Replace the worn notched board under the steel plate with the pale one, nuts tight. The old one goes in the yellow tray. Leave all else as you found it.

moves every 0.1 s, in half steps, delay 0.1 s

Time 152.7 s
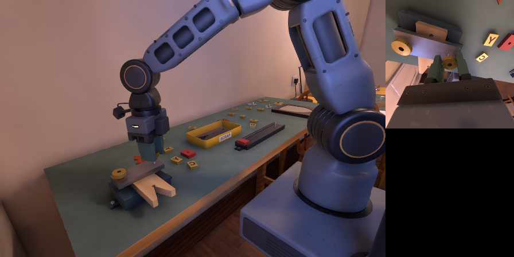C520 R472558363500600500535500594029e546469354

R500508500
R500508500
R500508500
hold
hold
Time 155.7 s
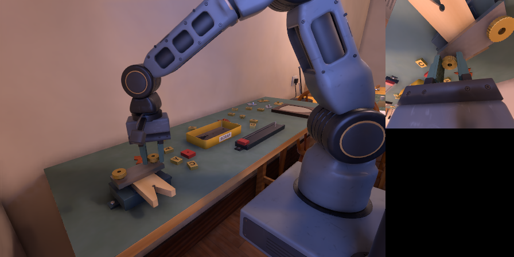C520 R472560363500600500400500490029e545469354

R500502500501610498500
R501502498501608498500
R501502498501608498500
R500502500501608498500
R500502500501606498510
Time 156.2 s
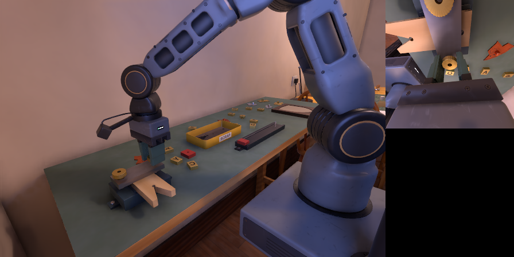C520 R472560363500600500436500577029e545470354

R500502500501586498509
R500502500500556500500
R500502500502512501500
R502500501500470500500
R500500500500428500500
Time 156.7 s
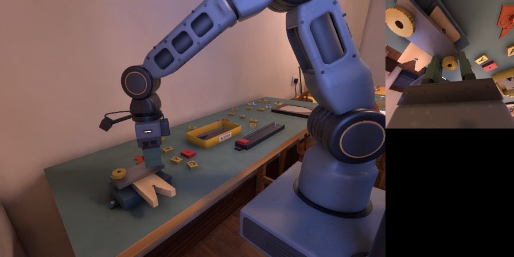C520 R472560363500600500478500598038e545470354

R500498500498400499500
R500498500498386499500
R500500500498384499500
R500500500498384499500
R500500500497384501500
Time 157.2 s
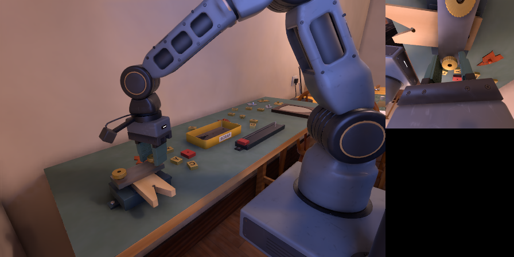C520 R472560363501600500409501542038e544470354

R500500500497384501500
R502500501498382499500
R500500500498382499500
R500500500498384499500
R500500500498384499500
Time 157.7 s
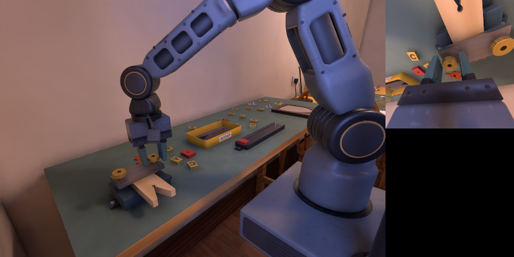C520 R472560363501600501418501443038e544470354

R500500500500384500500
R500500500497384501500
R500500500497386501500
R499500502498384499500
R500500500500384500500
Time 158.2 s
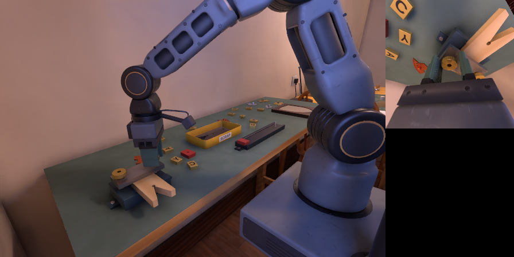C520 R472560363500600501507501400038e545470354

R500500500500384500500
R502498501498384499500
R500500500498384499500
R500500500498384499500
R500500500498384499500
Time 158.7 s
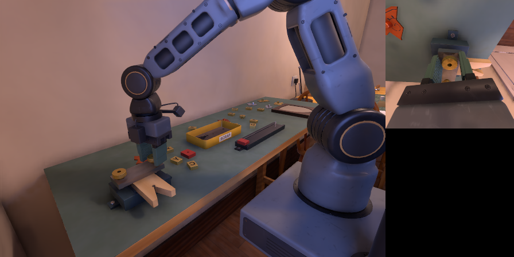C520 R472560363500600501590501456038e545470354

R500500500498384499500
R500500500497384501500
R500500500497388501478
R500500500500412500500
R500500500500438500500
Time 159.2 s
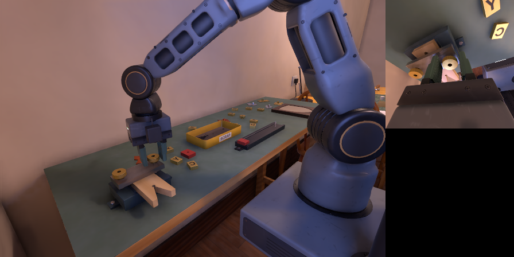C520 R472560363500600500585500553038e545470354

R500500500500468500500
hold
hold
hold
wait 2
R500500500500518500500
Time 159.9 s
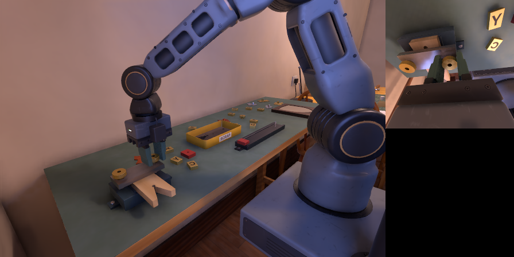C520 R472560363500600500573500569029e545470354

R500500500500542500500
R500500500502576501500
R500500500502600501500
R500500500502612501500
R500500500502616501500
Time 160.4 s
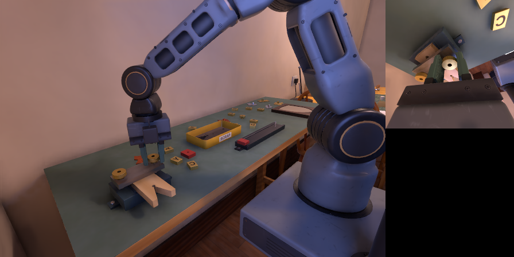C520 R472560363500600500599500517029e545469354

R500500500502616501500
R500500500502616501500
R500500500502616501500
R500500500503616499500
R500500500503616499500
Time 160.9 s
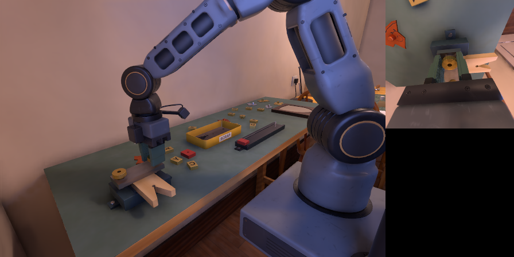C520 R472560363500600500564500423029e545470354

R500500500502616501500
R500500500502616501500
R502500501504616500500
R502500501504616500500
R500500500503616499500
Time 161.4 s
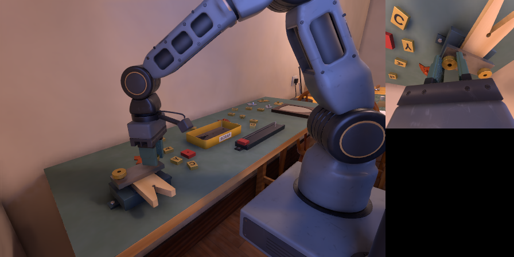C520 R472560363500600500467501406029e544470354

R501500498503616499500
R501500498503616499500
R501500498503616499500
R501500498503618499500
R501500498503616499500
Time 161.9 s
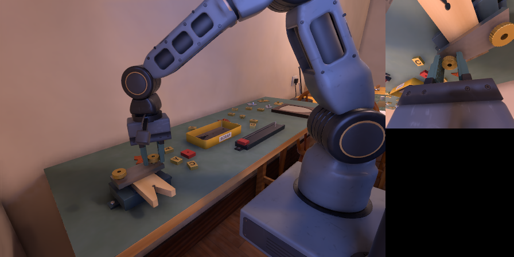C520 R472560363500600500402500481029e545470354

R501500498501616498500
R501500498501616498500
R501500498501616498500
R500500500501616498500
R498500499501612498510
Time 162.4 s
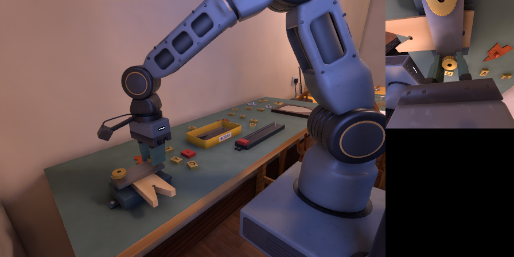C520 R472560363500600500434500575029e545470354

R498500499503590499509
R498500499502558501500
R498500499500512500500
R502500501498470499500
R502500501498428499500
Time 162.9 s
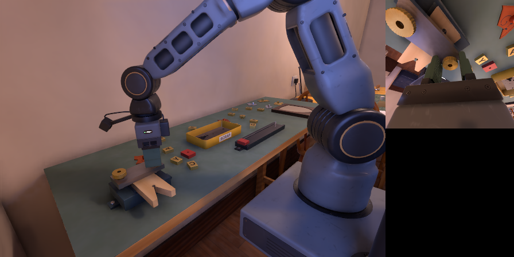C520 R472560363500600500478500598038e544470354

R500500500500400500500
R500500500500386500500
R500500500498384499500
R500500500498384499500
R500500500498384499500
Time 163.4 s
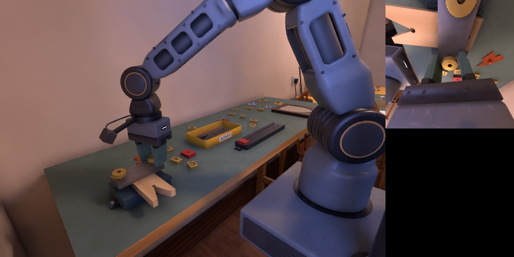C520 R472561363501600500409501542038e544470354

R500500500498384499500
R500500500498384499500
R500500500497382501500
R502498501498384499500
R501498503498386499500
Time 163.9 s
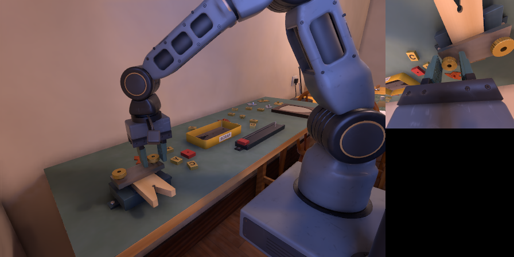C520 R472561363501600501418501443038e544470354

R500500500498384499500
R500500500498384499500
R500500500498384499500
R500500500497384501500
R500500500497384501500
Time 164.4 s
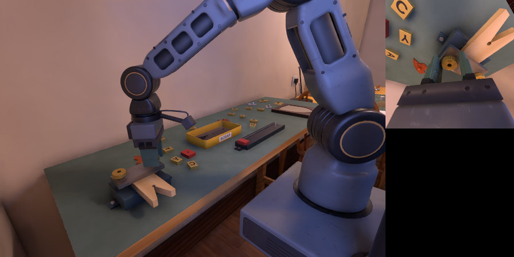C520 R472560363501600501507501400038e544470354

R500500500500384500500
R500500500500384500500
R500500500498384499500
R500500500498384499500
R500500500498384499500
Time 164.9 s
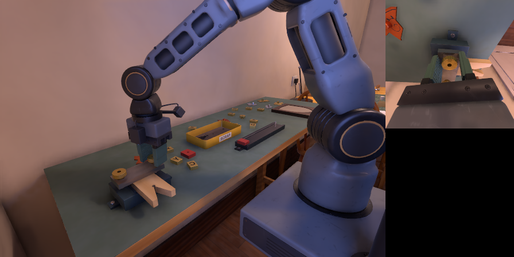C520 R472560363500600501590500456038e545470354

R500500500498384499500
R500500500497384501500
R500500500497388501478
R500500500500410500500
R500500500500438500500
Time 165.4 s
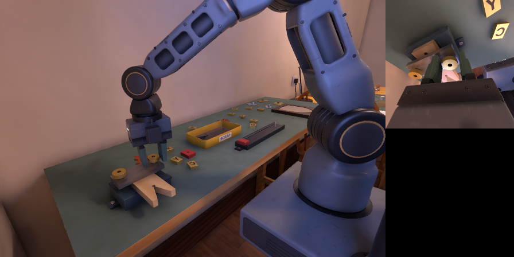C520 R472560363500600500585500552038e545470354

R500500500500468500500
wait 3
R500500500500500500500
hold
hold
R500500500500520500500
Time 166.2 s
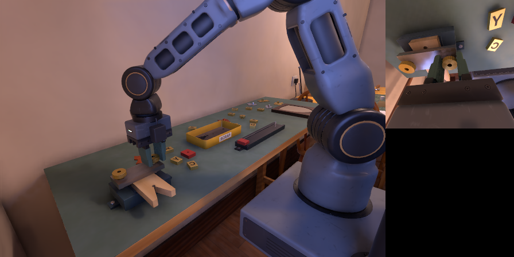C520 R472561363500600500573500569029e545470354

R500500500500544500500
R500500500500574500500
R500500500502598501500
R500500500502612501500
R500500500502616501500
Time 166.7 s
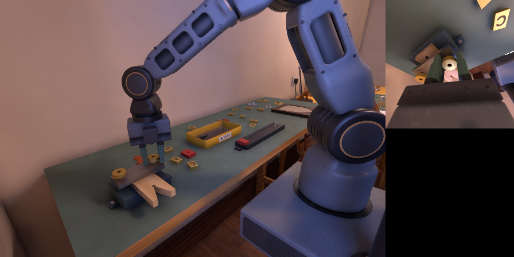C520 R472561363500600500599500517029e545470354

R500500500502616501500
R500500500503616499500
R500500500502616501500
R500500500502616501500
R500500500502616501500
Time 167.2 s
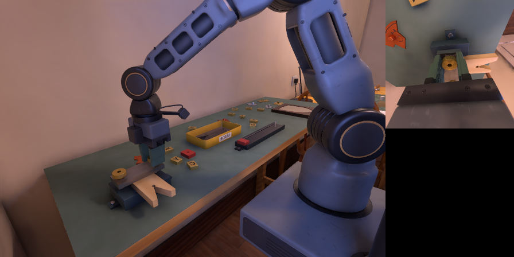C520 R472561363500600501564501423029e545470354

R500500500502616501500
R500500500502616501500
R502500501502616501500
R500500500503616499500
R500500500503616499500
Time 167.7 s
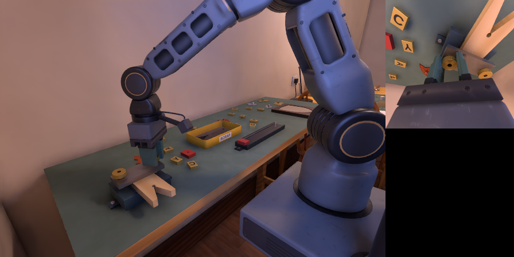C520 R471561363500600500466500406029e544470354

R500500500503616499500
R501500498504616500500
R501500498503616499500
R501500498503616499500
R501500498503616499500
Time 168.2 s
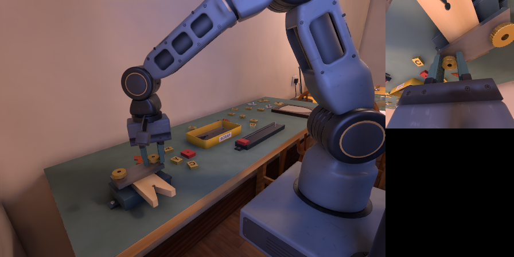C520 R472561363500600500402500481029e544470354

R501500498503616499500
R501500498501616498500
R500500500500616500500
R498500499500616500500
R498500499502612501510
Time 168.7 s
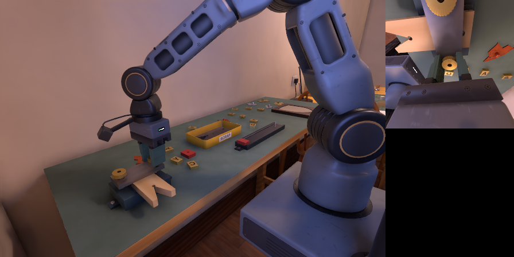C520 R472561363500600500434500575029e544470354

R498500499502590501500
R500500500500558500500
R500500500500514500500
R500500500500470500500
R500500500500428500500
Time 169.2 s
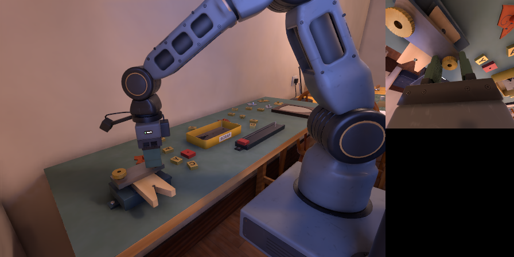C520 R472561363500600500478500598039e544470355

R500500500498400499500
R500500500498386499500
R500500500498384499500
R500500500498384499500
R500500500498386499500
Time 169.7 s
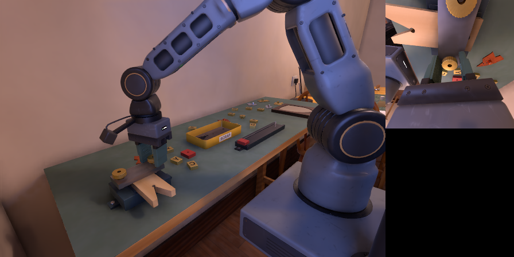C520 R472561363501600500409501542039e544470354

R500500500498384499500
R500498500498384499500
R500498500497384501500
R502500501497384501500
R502500501498384499500
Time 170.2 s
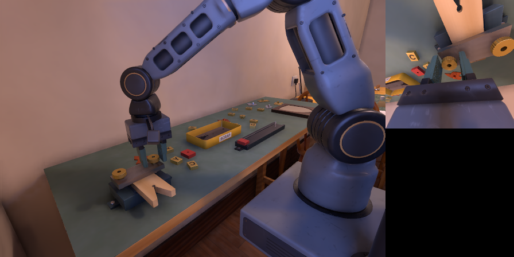C520 R472561363501600501418501443039e544470354

R500500500500384500500
R500500500500384500500
R500500500498384499500
R499500502498384499500
R499500502498384499500
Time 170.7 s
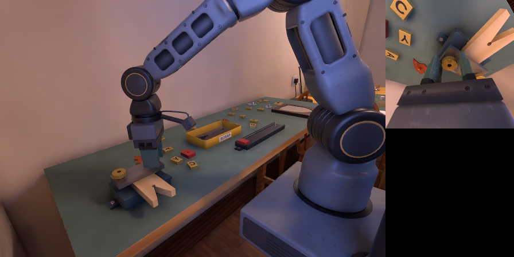C520 R472561363500600501507501400039e544470354

R500500500498384499500
R500500500498384499500
R500500500497384501500
R500500500497386501500
R500500500500384500500
